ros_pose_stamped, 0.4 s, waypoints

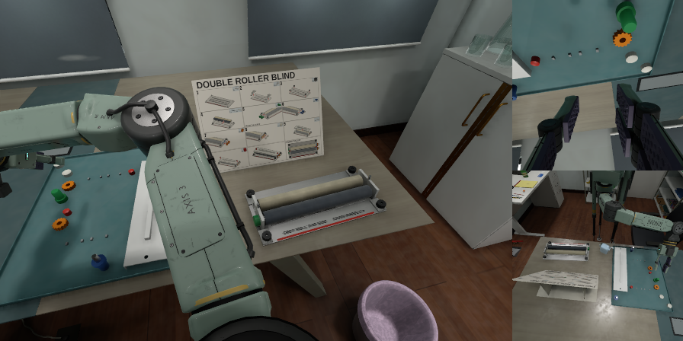R 678 544 926, 67 14 -73, -11 99 9, 38. Base. Head 2 45. Camera 238 3 1344, 71 2 -70, 3 -100 0
pose: {position: {x: 0.6781, y: 0.5444, z: 0.9262}, orientation: {x: -0.032, y: 0.930, z: 0.063, w: 0.360}}
gripper: {position: 0.0378}
base: {forward: 0.0000, left: 0.0000, turn_left: 0.000}
head: {pan: 0.031, tilt: 0.780}

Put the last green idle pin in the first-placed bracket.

pose: {position: {x: 0.6498, y: 0.5976, z: 0.8374}, orientation: {x: -0.101, y: 0.908, z: 0.047, w: 0.405}}
base: {forward: 0.0001, left: 0.0000, turn_left: 0.000}
head: {pan: 0.033, tilt: 0.781}
